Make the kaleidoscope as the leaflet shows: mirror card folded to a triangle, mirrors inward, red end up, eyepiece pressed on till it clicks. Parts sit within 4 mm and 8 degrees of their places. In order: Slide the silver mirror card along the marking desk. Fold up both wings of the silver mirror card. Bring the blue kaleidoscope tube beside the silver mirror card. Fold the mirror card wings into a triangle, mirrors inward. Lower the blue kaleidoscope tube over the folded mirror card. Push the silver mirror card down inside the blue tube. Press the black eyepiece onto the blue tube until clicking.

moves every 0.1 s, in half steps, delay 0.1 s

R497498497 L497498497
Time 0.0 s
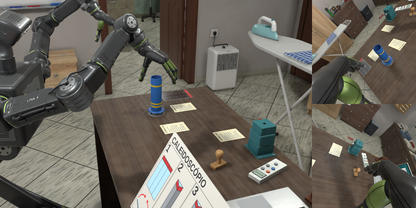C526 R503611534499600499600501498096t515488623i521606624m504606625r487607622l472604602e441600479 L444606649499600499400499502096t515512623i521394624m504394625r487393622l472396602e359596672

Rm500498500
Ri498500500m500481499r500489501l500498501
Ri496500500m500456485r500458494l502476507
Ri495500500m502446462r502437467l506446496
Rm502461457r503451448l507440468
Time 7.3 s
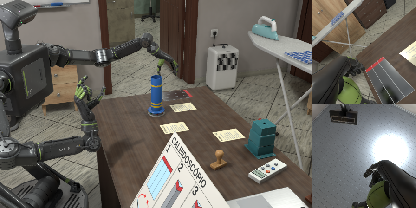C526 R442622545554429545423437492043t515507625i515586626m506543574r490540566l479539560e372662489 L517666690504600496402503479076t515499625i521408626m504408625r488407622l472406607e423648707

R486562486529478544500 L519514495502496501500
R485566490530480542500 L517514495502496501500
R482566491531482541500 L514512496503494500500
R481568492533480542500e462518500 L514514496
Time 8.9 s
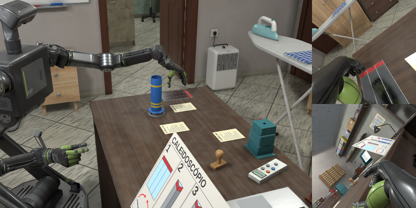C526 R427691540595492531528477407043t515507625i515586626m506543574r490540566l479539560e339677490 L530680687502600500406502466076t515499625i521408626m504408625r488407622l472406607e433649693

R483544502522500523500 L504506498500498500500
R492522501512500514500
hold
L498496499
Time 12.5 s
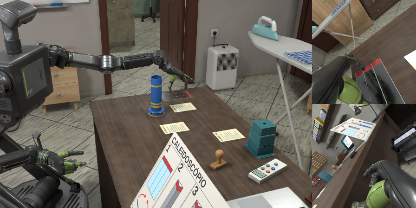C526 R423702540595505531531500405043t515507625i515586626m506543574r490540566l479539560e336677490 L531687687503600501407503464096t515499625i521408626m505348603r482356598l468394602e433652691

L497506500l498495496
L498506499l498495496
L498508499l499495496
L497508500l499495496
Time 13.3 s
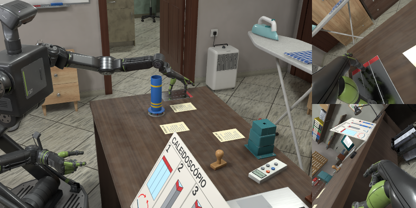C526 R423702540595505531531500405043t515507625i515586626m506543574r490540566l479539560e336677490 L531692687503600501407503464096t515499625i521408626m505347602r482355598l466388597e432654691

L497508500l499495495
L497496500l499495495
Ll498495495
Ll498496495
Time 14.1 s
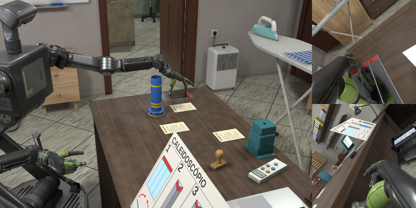C526 R423702540595505531531500405043t515507625i515586626m506543574r490540566l479539560e336677490 L531692687503600501407503464096t515499625i521408626m505347602r482355598l462379588e432654691

L498502499l499497496
L497502500
L497502500l500500499
Ll500501501
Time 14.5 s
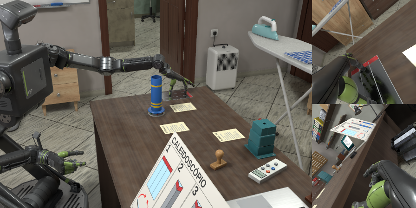C526 R423702540595505531531500405043t515507625i515586626m506543574r490540566l479539560e336677490 L531692687503600501407503464096t515499625i521408626m505347602r482355598l461375583e432654691

Ll500502502
hold
L498504499502500501500
L498506499500500503500
L494506498
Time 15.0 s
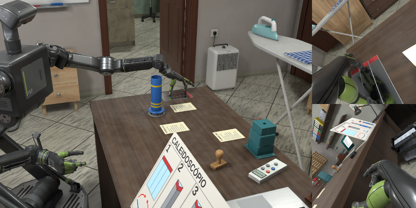C526 R423702540595505531531500405043t515507625i515586626m506543574r490540566l479539560e336677490 L531693687502600501407502464096t515499625i521408626m505347602r482355598l461377585e432654690

L485506496
L472506493
L458506489500500500500
L446508485
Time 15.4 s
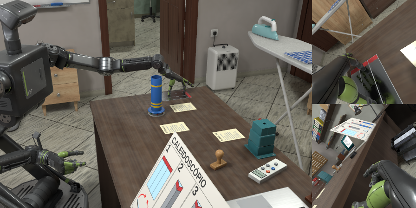C526 R423702540595505531531500405043t515507625i515586626m506543574r490540566l479539560e336677490 L529693686501600501407501464096t515498625i521407626m505347602r482355598l461377585e431655692

L435508481
L427508480
L424508477
L425508475
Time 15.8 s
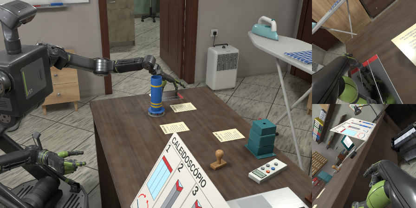C526 R423702540595505531531500405043t515507625i515586626m506543574r490540566l479539560e336677490 L516693682501600501407502464096t515497625i521407626m505347602r482355598l461377585e422660702

L426508474
L427508472
L427510470
L429510471
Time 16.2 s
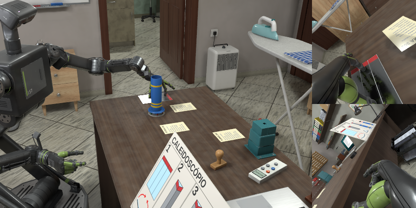C526 R423701540595505531531500405043t515507625i515586626m506543574r490540566l479539560e336677490 L500693677501600501407502464096t515497625i521407626m505347602r482355598l461377585e414662710

L428508468
L428508465
L429508464
L432508461
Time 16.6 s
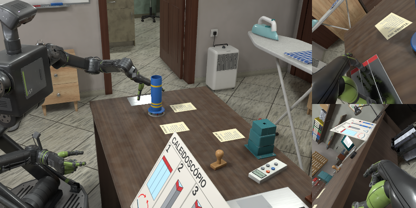C526 R423701540595505531531500405043t515507625i515586626m506543574r490540566l479539560e336677490 L485693671501600501407501464096t514497625i521407626m505347602r482355598l461377585e408662714

L434508457
L436508451
L440508447
L445508443
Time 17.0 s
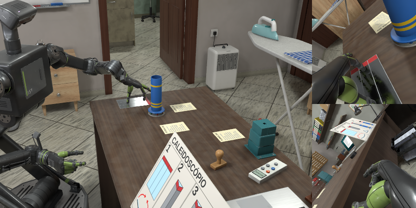C526 R423701540595505531531500405043t515507625i515586626m506543574r490540566l479539560e336677490 L471693662501600501407501464096t513497625i521407626m505347602r482355598l461377585e406665714

L449508439
L457508435
L464508430
L470508425
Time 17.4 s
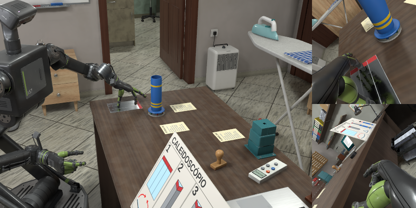C526 R423701540595505531531500405043t515507625i515586626m506543574r490540566l479539560e336677490 L461693650501600501407501464096t512497625i521407626m505347602r482355598l461377585e410671707

L477506423
L484506421t504500500i500501500
L490506426i500502500
L493506425t504500500i500501500
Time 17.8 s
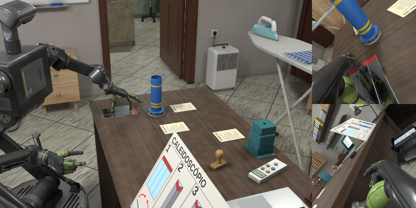C526 R423701540595505531531500405043t515507625i515586626m506543574r490540566l479539560e336677490 L456693633501600501407501464096t511499624i521407626m505347602r482355598l461377585e422666696

L496506422498500499500
L499506422i501500500
L500506423
L500506423
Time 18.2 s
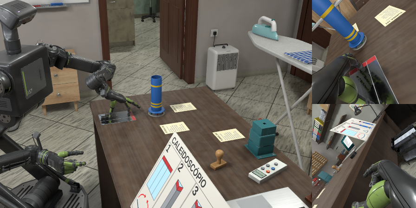C526 R423701540595505531531500405043t515507625i515586626m506543574r490540566l479539560e336677490 L455693617501600501407502464096t511499624i520408625m505347602r482355598l461377585e434657683

L501506422
L503504423
L503506423
L505506424
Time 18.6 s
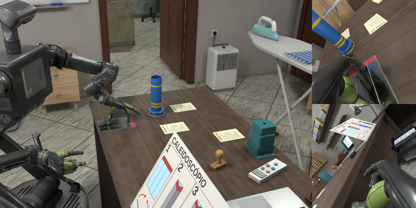C526 R423701540595505531531500405043t515507625i515586626m506543574r490540566l479539560e336677490 L456693601501600501407501464096t512499624i521407625m505347602r482355598l461377585e439654667

L505506424
L505506424
L503506423
L503506423
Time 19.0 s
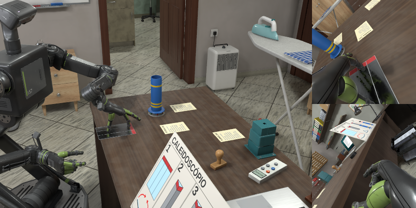C526 R423701540595505531531500405043t515507625i515586626m506543574r490540566l479539560e336677490 L457693585501600501407501464096t511499624i521407625m505347602r482355598l461377585e440654651

L503506423
L505506424
L503506426
L501506429
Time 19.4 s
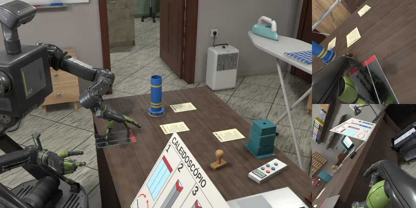C526 R423701540595505531531500405043t515507625i515586626m506543574r490540566l479539560e336677490 L458693568501600501407501464096t511499624i521407625m505347602r482355598l461377585e437652635

L500506436
L500506449
L499506466
L499506479
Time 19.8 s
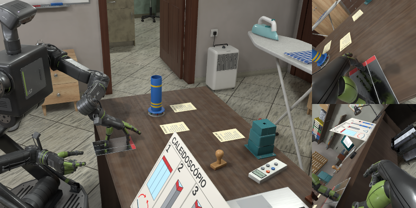C526 R423702540595505531531500405043t515507625i515586626m506543574r490540566l479539560e336677490 L458693555501600501407501464096t511499624i521407625m505347602r482355598l461377585e432650622

hold
L500506497
hold
hold
L499500502
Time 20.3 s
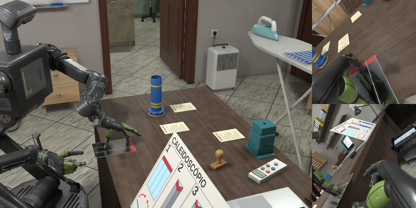C526 R423701540595505531531500405043t515507625i515586626m506543574r490540566l479539560e336677490 L459693552501600501407501464096t511499624i521407625m505347602r482355598l461377585e431650619

L499496502e504488501
L499496504500496500500e506482499
R500498503 L497496507500494500500e504484501
R507496508 L497500507e503490500
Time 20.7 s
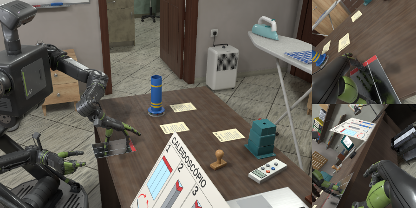C526 R423702540595505531531500405043t515507625i515586626m506543574r490540566l479539560e336677490 L458693552501600501407501462096t514499624i521407625m505347602r482355598l461377585e432648619

hold
R503498503
hold
L499498502
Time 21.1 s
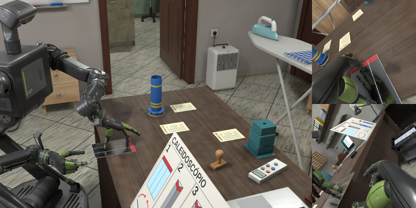C526 R424701540595505531531500405043t515507625i515586626m506543574r490540566l479539560e336678490 L458693553501600501408501462096t515499624i521407625m505347602r482355598l461377585e432646620

R512496510500502500500 L499500502
R532494523500504500500 L500504503e502494501
R542494524 L499504504
R543496519 L499504504
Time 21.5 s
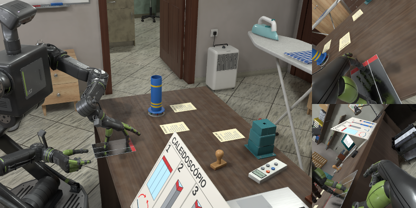C526 R429701543596505529529500404043t515507625i515586626m506543574r490540566l479539560e339680493 L458693553501600501408501462096t515500624i521407625m505347602r482355598l461377585e432646620

R536492513
R528486510
R518480507
R506478505
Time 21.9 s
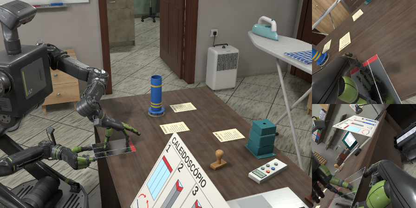C526 R437699546596505529529500404043t515507625i515586626m506543574r490540566l479539560e345683496 L458693553501600501408501462096t515500624i521407625m505347602r482355598l461377585e432645620

R500474503
R499472502t500502500i500499500
R499474502t501506500i501495500m500500498r500500499l500500499
R502478501t502511500i501490500m500500497r500500497l500500497
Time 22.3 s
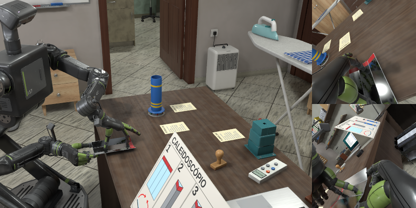C526 R437695546596506529529500404042t512508624i514586626m506543574r490540566l479539560e345683495 L458693553500600501408501462096t514500624i521407625m505347602r482355598l461377585e433645620

R502482501i501490500m500500497l501500497
R499490502i501493500m500500497r500500497
Rt503503500i501498500m500500497r500500497l501501498
Rt503501500i501500500m500500497l500500498 L497506503
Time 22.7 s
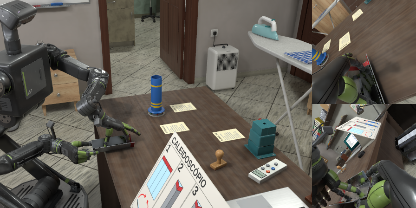C526 R437692546596505529529500404033t512514625i514580626m506544570r490540562l479539556e345682495 L458693553500600500408500462096t515500624i521407625m505347602r482355598l461377585e433645620

Rt502500500m500500497r500501498l500501498
R499494502t502505500i501495500 L497508503
R499490502498500499500t503509499i501491499m500501498r499501498l500501498 L497512503501500496500e500498497
R500488503m500501498r499501497 L497514503e500496497
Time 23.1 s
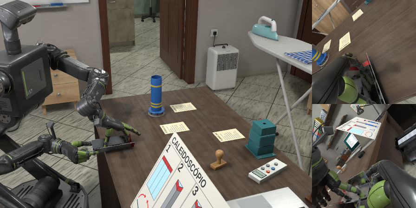C526 R437692546596505529529500404033t511514624i514581626m506544567r490541560l479540554e345682495 L458693553501600500408501462096t514500624i521407625m505347602r482355598l461377585e433645620

R500488503t504512498i502487498m500500497l500501498
Rt504511499i502488499m500500497r500501498
R500496500t503511499i501490499r500501498l500501499
Rt502510499i501492499
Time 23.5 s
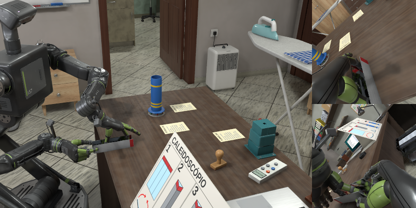C526 R437690546596505529529500404019t514523623i516570625m506544563r490542557l478542552e346682495 L458693553502600500408502461096t514501624i521407625m505347602r482355598l461377585e433644620

Rt501509499i500492499r500501499l500500499
Rt500508499i500492499m500501500
Rt500508498i500491498
Rt500509498i501490498
